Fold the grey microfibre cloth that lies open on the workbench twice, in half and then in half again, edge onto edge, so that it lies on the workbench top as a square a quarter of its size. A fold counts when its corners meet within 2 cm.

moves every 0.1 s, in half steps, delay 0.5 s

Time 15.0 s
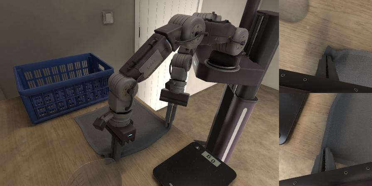C532 R533626381486593466407500538004e571534455 L482626343489599490437500577002e535528383

R502500502500500500503
hold
hold
R500500502500500500495
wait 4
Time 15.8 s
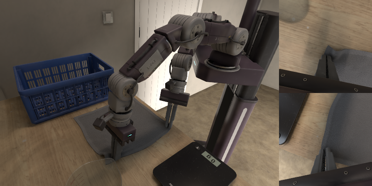C532 R533625381486593466407500538005e571534455 L482626343489599491437500577002e535529383

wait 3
R499492506 L497492504
R494478511500500498500 L495476507500500502500
R484452524501512496500 L487450518501500504500
R474428534501524494500 L479426529503500509500
R466418545503534492500 L471414542504502511500
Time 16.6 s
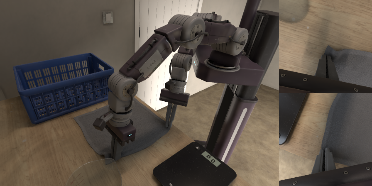C532 R533626381486593466407500538003e571534455 L482626343489599491437500577002e535529383

R458420556506538491500 L463414551506502511500
R451424561506540491500 L456422556506502511500
R447430566504540490500 L450430561506502513500
R444440572504542490500 L447438564506500513500
